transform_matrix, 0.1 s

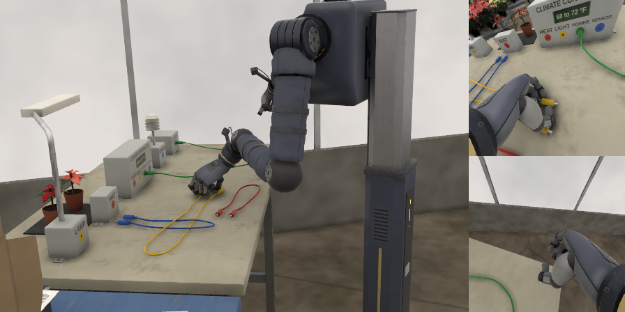R 552 -440 132, 41 16 -90, 36 -93 0, 13, tips 17 27 106, 17 67 108, 6 43 74, -10 40 66, -21 39 59. L 428 143 -4, 25 -21 -94, -62 -78 1, 12, tips 18 -28 106, 18 -66 107, 6 -44 74, -10 -40 66, -21 -39 60. Base. Camera -533 1480 571, 52 -81 -27, -85 -52 -4
right matrix: 0.838 0.361 0.409 0.552 0.324 -0.932 0.160 -0.440 0.439 -0.002 -0.898 0.132; gripper: 0.013; thumb: 0.017 0.027 0.106; index: 0.017 0.067 0.108; middle: 0.006 0.043 0.074; ring: -0.010 0.040 0.066; little: -0.021 0.039 0.059
left matrix: 0.740 -0.623 0.255 0.428 -0.587 -0.782 -0.209 0.143 0.329 0.005 -0.944 -0.004; gripper: 0.012; thumb: 0.018 -0.028 0.106; index: 0.018 -0.066 0.107; middle: 0.006 -0.044 0.074; ring: -0.010 -0.040 0.066; little: -0.021 -0.039 0.060
base: 0.000 0.000 0.000

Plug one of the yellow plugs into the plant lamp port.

right matrix: 0.838 0.361 0.409 0.552 0.324 -0.933 0.160 -0.440 0.439 -0.002 -0.898 0.132; thumb: 0.016 0.027 0.106
left matrix: 0.739 -0.623 0.255 0.427 -0.588 -0.782 -0.207 0.143 0.329 0.003 -0.944 -0.006; gripper: 0.008; thumb: 0.018 -0.032 0.107; index: 0.019 -0.062 0.108; middle: 0.007 -0.044 0.075; ring: -0.010 -0.040 0.065
